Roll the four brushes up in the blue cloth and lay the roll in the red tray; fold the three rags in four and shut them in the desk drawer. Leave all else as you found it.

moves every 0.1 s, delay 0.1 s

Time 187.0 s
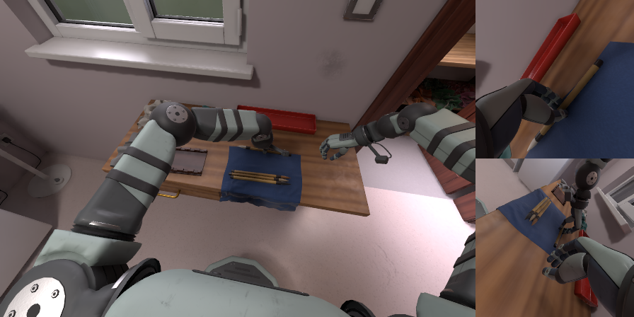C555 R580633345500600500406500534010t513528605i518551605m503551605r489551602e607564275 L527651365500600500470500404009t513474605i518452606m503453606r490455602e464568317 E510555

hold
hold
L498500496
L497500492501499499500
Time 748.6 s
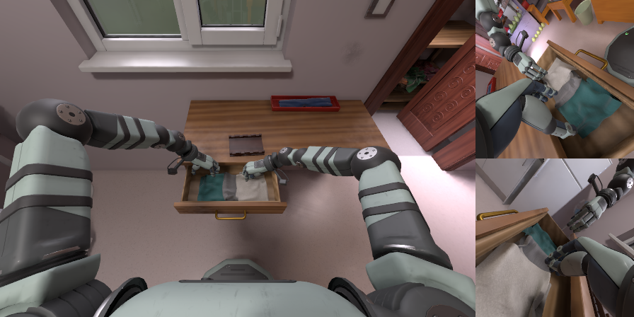C555 R510675346474597500403474500000t512544602i520545606m503540605r489542602e576589304 L465661342487599500401487500068t513502604i517423607m504419605r490419602e422557304 E500555

R500488499e496489500 L500487499i501496498e502489502
R500495499i500498500e496497500 Li501496498
Re499501499 Li500497498
Li500497498
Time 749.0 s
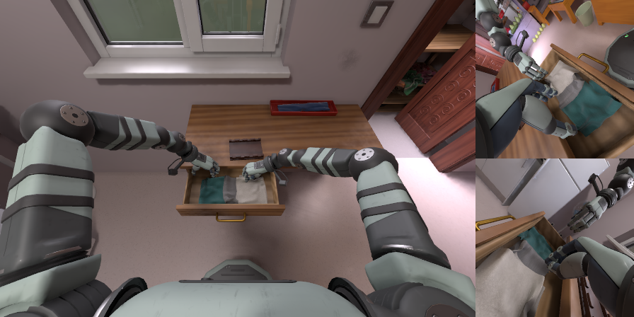C555 R510677346474597500403474500000t513541602i519545606m503540604r489542602e575590305 L465662342487599500401487500068t513502604i517422607m504419605r490419602e422558304 E500555

Li500497498
L500498498i500496498
R500496498501501499500t498497500i499500500m499502501r500501500 L500499496500497500500t500495500i500492498m500503500r500504500
R502491497500504498500t498488501i500507501m499511502r500509501 L502500490501491498500t500493500i500495498m500505500r500506500
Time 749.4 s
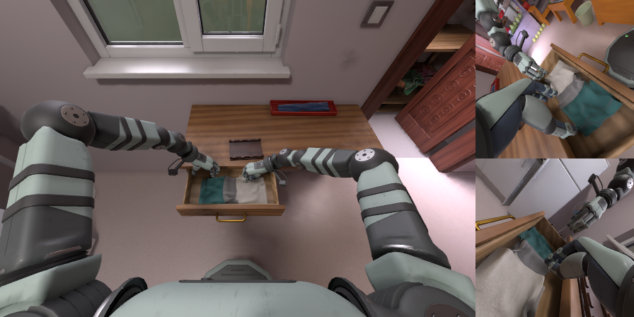C555 R510677346474597500403474500000t513541602i520545606m503540604r489542602e575590304 L465663342487599500401487500068t513502604i517423607m504419605r490419602e422558304 E500555

R504487497500507497500t498476502i501517501m499517502r500518501 L504500484501486497500t500493500i500496498m500505500r500506500
R506485496500507497500t498473502i501521501m499521502r500520500 L505500482502483496500t500494500m500505500r500506500
R508485495499507496500t500481501i500517500m501513500 L505501482502482496500t500494500m500505500r500506500
R509486494499508496500t501491500i499511499m501510499r500508499 L506502481501483496500t500494500m500505500r500505500
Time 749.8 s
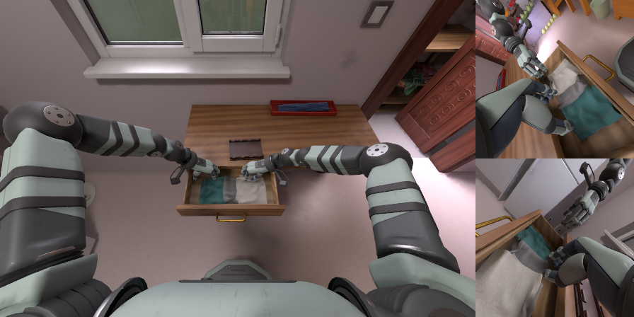C555 R511673345478597502403478508023t511521604i520557608m502556606r489558603e579584304 L467663337490600499402490482059t513494604i517421607m504425605r490426602e417557302 E500555

R510486494499508497500i499508498 L507502482501483497500t500495500i501492498m500505500r500505500
R511487494500508497500 L507503482502483497500t500496500m500505500r500505500
R512487493500507497500 L507503481502483496500t500496500m500505500r500505500e488510496
R513488492499507496500t501500500i499499498 L507504480502483496500t500496500m500505500r500505500e489512497
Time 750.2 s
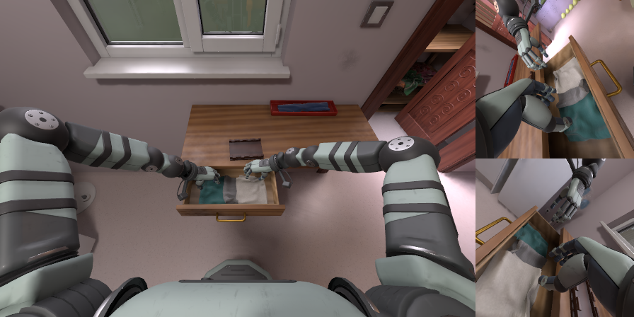C555 R515668343482598503403482518041t511512604i519566608m503565605r489566602e585577302 L469664330495600499408495460052t513488604i518417606m504430605r490432602e412559300 E500555

R514489492499508496500t501501501 L507504481502483497500m500505500r500505500e494514499
R514489492499508496500 L508504482501483497500t499497500m500505500r500505500e496514500
R515490492499507497500 L508505481502484496500t499497500m500505500r500504500e498516501
R516490491499508497500 L509505480504484496500m500505500r500504500
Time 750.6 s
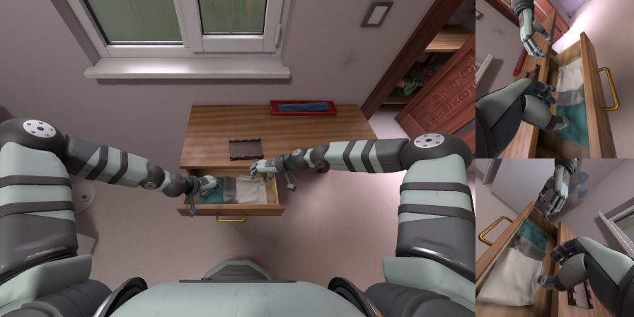C555 R522663340489599504406488531041t512512604i518566606m503566605r489566602e591571299 L473666322500600501423501436046t513484604i518413605m504437605r490439602e408564299 E500555

R519491490499509497500t500498500i500503500m500503500r500503500 L510507478505484497500t500498500m500505500r500504500
R522490489499509497500t500494500i500506500m500507500r500506500 L512508477506484497500t500498500m500505500r500504500
R523491488499509498500t500491500i500509500m500509500r500509500 L512509478506485497500t500498500m500505500r500504500
R521492489499507498500m500507500 L510509481505487497500t500497500m500505500r500504500
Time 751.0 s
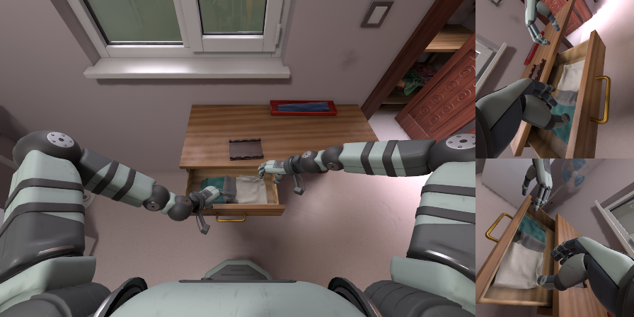C555 R529659337493600504409492541043t512512605i518568606m503567605r489568602e598566293 L477668315504600507439508421041t512482604i518413605m504443605r490443602e409574300 E500555

R519494490499506498500 L509509483505489498500m500505500r500504500
R517495491499506498500 L508509484504490498500t500497500m500505500r500504500
R515496492499505499500 L507508487504491498500t500497500m500505500r500504500
R513496493499504499500 L505506490503492498500t500497500m500505500r500504500e572516515
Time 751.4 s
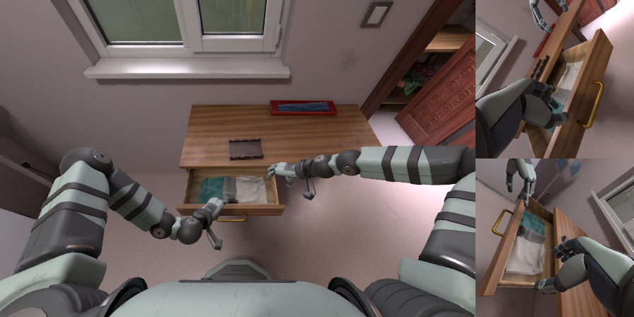C555 R538656333496600503414495551059t512504605i518575606m503575605r489576602e604563287 L481672307506599515455516412035t513479604i518413605m504449605r490448602e417589303 E500555

R512497494499504499500e509500490 L505508488501493499500t500497500m500505500r500504500e586503511
R512497494499504499500 L505507489502493499500t500497500m500505500r500504500e597491503
R514496493500505498500 L506505494506490498500t500497500r500504500e590491491
R520495491499507498500 L508507493508486497500t500497500r500504500e560504484
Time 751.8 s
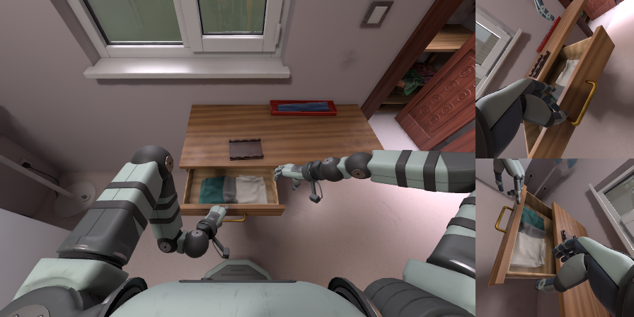C555 R543655330497600501417497556059t512504605i518575606m503575605r489576602e609563282 L484677302505598517465518408029t513476604i518413605m504455605r490453602e453591308 E500555

R521495489499508498500 L508513489508486496500t500497500e528519486
R520496490499508498500 L506516489507489497500t500497500e508525490
R518496492500507499500 L506519491507492499500t500497500e501527490
R518497493500506500500 L506522492507493499500t500497500e496530490
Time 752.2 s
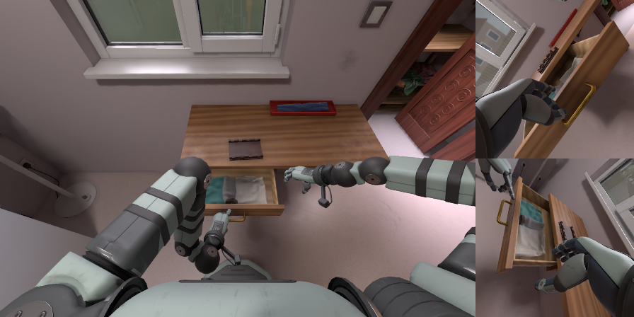C555 R552654326500600500424500565059t512504605i518575606m503575605r489576602e613563274 L487682299505596529484530406024t513472604i518413605m504458605r490458602e470597302 E500555

R518498492500506500500 L506524492507493499500t500497500e493531488
R518498493500506500500 L505525493507494499500t500497500e491532487
R517498494500506499500 L504527494508494499500t500497500e489532485
R515498494500506499500 L503528495508494499500t500497500e487533483
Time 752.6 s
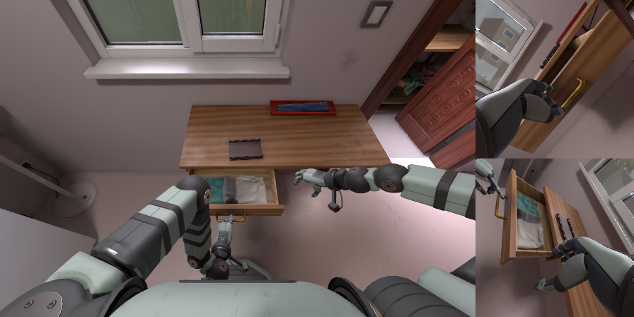C555 R561653324500600500431500572059t512504605i518575606m503575605r489576602e619565265 L490693296502592539494539408020t513468604i518413605m504458605r490458602e469610296 E500555

R511498495500504500500 L501522497505495500500t500496500e489525486
R505499497500502500500 L500510498502498500500t500499500i500501500r499494501e494511493
L500502499t500494497i499505501m500503498r500484500
Lm500503499
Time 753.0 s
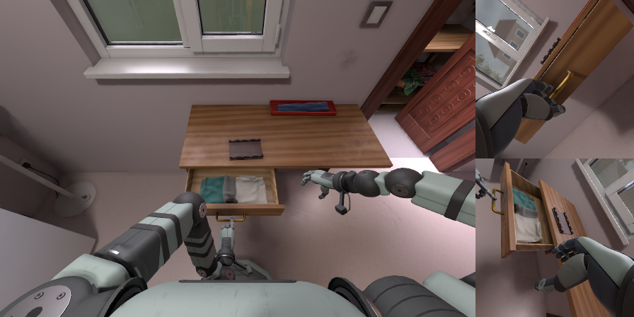C555 R566652322500600500435500576059t512504605i518575606m503575605r489576602e621567259 L491701296500588547500547412017t513465605i518412605m504458605r490456602e465620291 E500555

Lt500495498i500505502
Lt500496499m500503499r500497500
Lt500498499
Lm500501499
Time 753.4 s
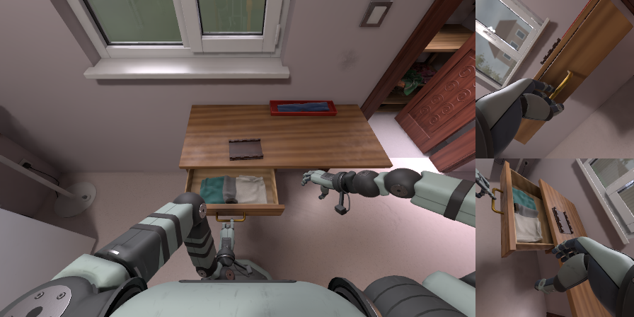C555 R566653322500600500436500576059t512504605i518575606m503575605r489576602e621567259 L491701296500588547500547412012t514461603i518414605m504459605r490442602e465620291 E500555

Lt499497499i500505501m500501499
R499499500 Li500506501m500501499
Lt500496499i500507502m500502499
Lt500495498
Lt500495498i499508502m500503499
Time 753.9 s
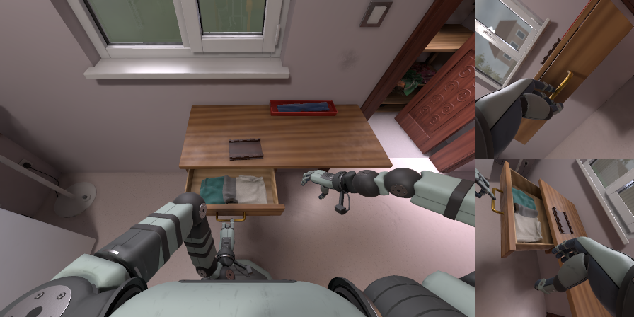C555 R566653322500600500436500576059t512504605i518575606m503575605r489576602e621567259 L491701296500588547500547412009t514459602i518414605m503460604r490442602e465620291 E500555

Lt500495498i499508502
Lt500496498i500509502
Lt500496498m501501499
Lt500496498i500510502m501501499
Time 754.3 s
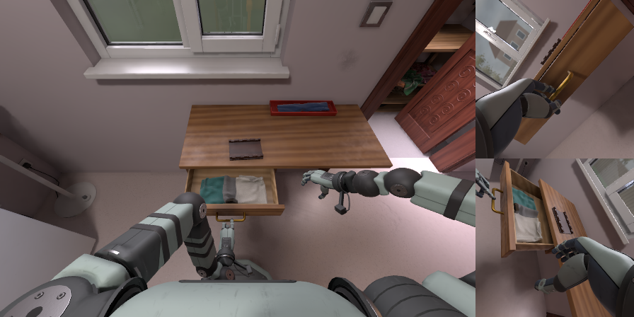C555 R566653322500600500436500576059t512504605i518575606m503575605r489576602e621567259 L491701296500588547500547412001t515453600i518416606m503462604r490442602e465620291 E500555

Lm500502499
Lt500496498i499511502m500502499
Lt500496498
Lt500496497i499512502
Lt500496497i500513502m500502499
hold
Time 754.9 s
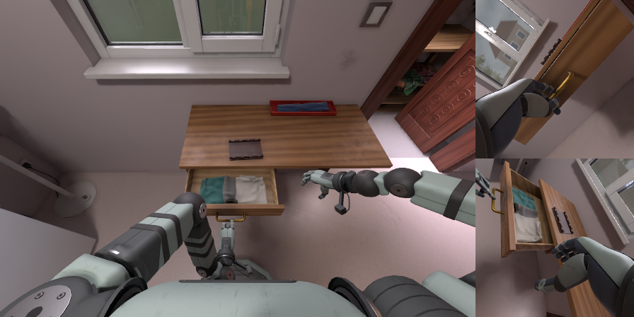C555 R566653322500600500436500576059t512504605i518575606m503575605r489576602e621567259 L491701296500588548500548412000t515448597i517417606m504463603r490442602e465620291 E500555

Lt500497498i500513502m500502499
Li500513502
Lt500497499i499514502m500501499
Lt500498499
hold
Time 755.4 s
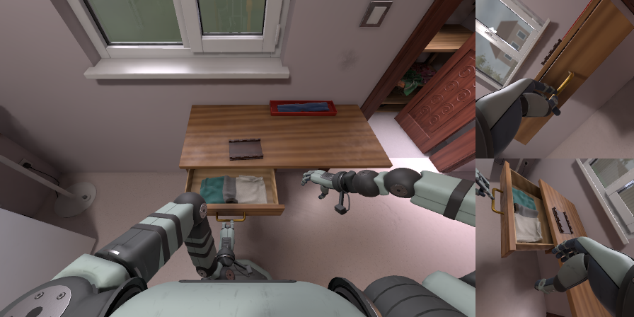C555 R566653322500600500436500576059t512504605i518575606m503575605r489576602e621567260 L491701296500588548500548412000t516444594i517421607m504465601r490442602e465620291 E500555

Lt499504502i500508501m500500501
Lt498509505i500504501m500498502
Lt498513507i500501500m500497502
Lt498513506i500498499m500496502
Lt499509504i500499500
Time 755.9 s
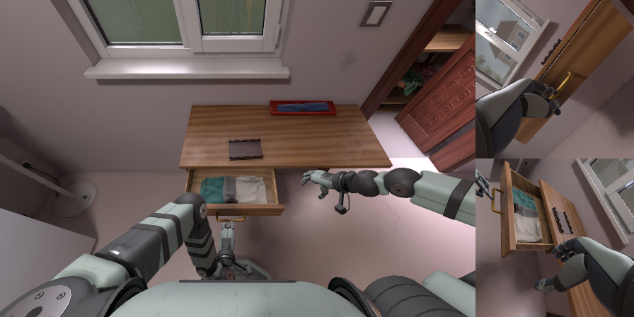C555 R566653323500600500436500576059t512504605i518575606m503575605r489576602e621567260 L491701296500588548500548412000t514452599i517421607m504464603r490442602e466620291 E500555

Lt499503502i500499500
Lt499506502i501497499m500497501
hold
hold
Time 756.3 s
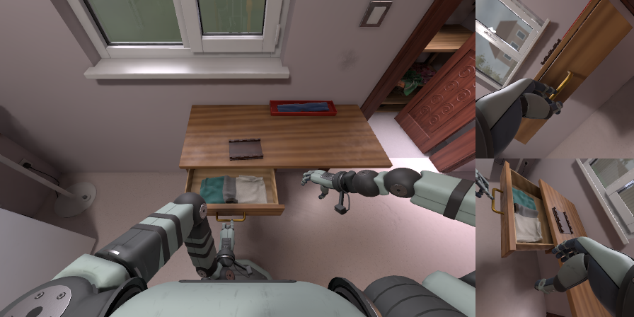C555 R566653323500600500436500576059t512504605i518575606m503575605r489576602e621567260 L491701296500588547500547412004t514457601i517419607m504462604r490442602e465620291 E500555

hold
Li500497499
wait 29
L499499499
L499497497
L499496495e499497503
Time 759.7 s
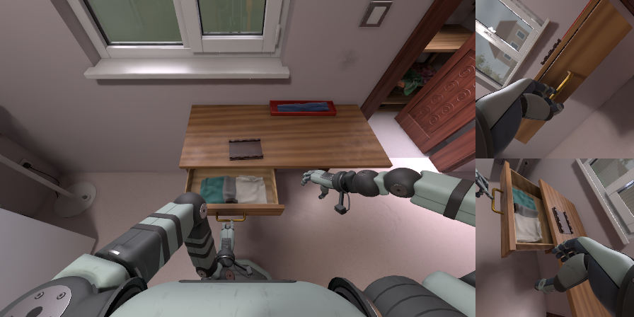C555 R566653323500600500436500576059t512504605i518575606m503575605r489576602e621567260 L491701295500588547500547412008t514460602i517419607m504461604r490442602e466620291 E500555

L500495494e498497503
hold
Lt498507502i500495498m500497501r500501500
Lt498504503i500499499r500505500
